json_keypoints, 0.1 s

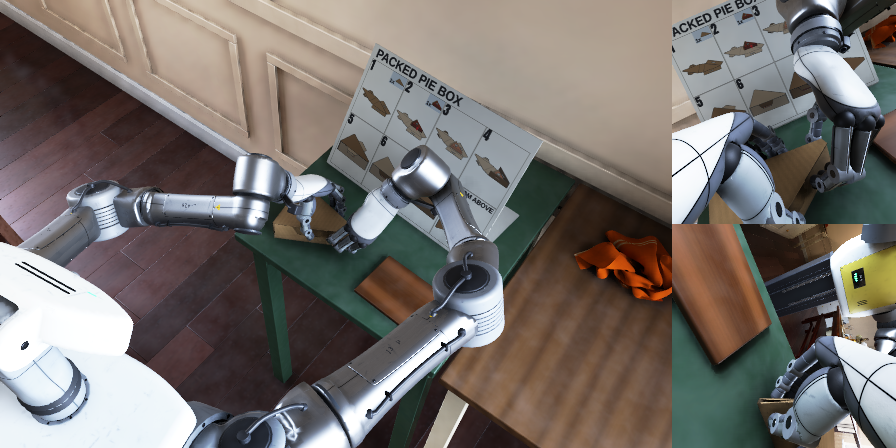R 638 -126 26, 11 53 -84, -99 17 -2, 16, tips 15 31 134, 25 60 135, 6 68 136, -12 74 132. L 642 -70 47, -4 -24 -97, -95 30 -3, 71, tips 12 -9 134, 25 -91 135, 7 -102 135, -11 -105 131. Camera -55 -399 1060, 55 24 -80, 42 -91 1
{"right": {"points": [625.2, -189.5, 127.6, 655.9, -129.3, 26.7, 620.3, -123.2, 26.0], "thumb": [15.5, 31.5, 133.7], "index": [24.9, 59.7, 134.9], "middle": [6.3, 67.9, 136.3], "ring": [-12.1, 74.4, 131.6]}, "left": {"points": [647.1, -41.2, 163.7, 598.2, -56.3, 46.0, 685.2, -83.7, 48.8], "thumb": [11.8, -8.8, 133.7], "index": [24.7, -90.7, 135.5], "middle": [6.6, -101.8, 135.3], "ring": [-11.3, -105.0, 131.4]}}

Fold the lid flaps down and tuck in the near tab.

{"right": {"points": [625.5, -189.0, 126.9, 648.8, -127.7, 25.8, 628.0, -124.1, 25.4], "thumb": [15.5, 41.5, 131.1], "index": [24.0, 54.8, 133.0], "middle": [6.9, 65.4, 136.1], "ring": [-12.2, 74.0, 131.5]}, "left": {"points": [647.1, -41.1, 161.8, 607.0, -59.1, 44.4, 676.5, -81.0, 46.6], "thumb": [11.7, -17.9, 133.7], "index": [24.7, -84.7, 135.5], "middle": [6.6, -95.3, 135.3], "ring": [-11.4, -104.4, 131.5]}}
